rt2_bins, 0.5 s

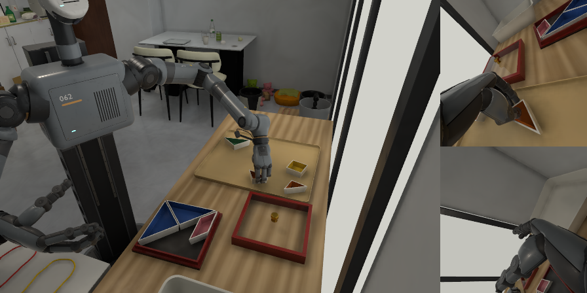R 552 -195 373, 4 98 17, 92 3 -39, 96, tips 17 -13 122, 29 106 123, 6 107 125, -18 107 121. L 462 453 37, 0 0 -100, -82 57 0, 9, tips 17 -33 123, 25 -58 125, 6 -59 125, -13 -41 67. Base. Camera 1044 -256 766, -64 56 -54, 67 74 -2

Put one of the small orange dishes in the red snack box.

0 128 128 128 128 128 128 0 128 128 128 128 128 128 128 128 128 128 128 128 128 128 127 128 128 128 255 128 125 128 128 131 128 128 132 128 128 128 128 128 128 128
